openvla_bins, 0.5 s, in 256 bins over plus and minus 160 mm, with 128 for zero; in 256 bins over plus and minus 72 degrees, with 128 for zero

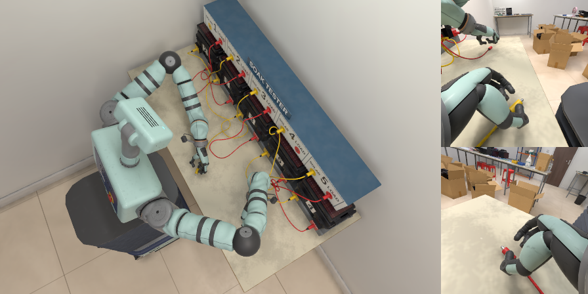R 135 321 1211, 31 72 62, -80 55 -25, 13, tips 14 21 90, 14 58 92, 6 36 62. L -111 103 1294, -48 72 50, -72 -65 24, 14, tips 14 -21 90, 14 -58 92, 6 -37 62. Base. Camera 1265, 2 -38 -93

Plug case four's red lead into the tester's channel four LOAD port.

130 137 147 128 128 128 43 128 128 128 128 128 128 128 128 128 131 138 147 127 126 124 44 128 128 128 128 128 128 128 128 128 128 128 128
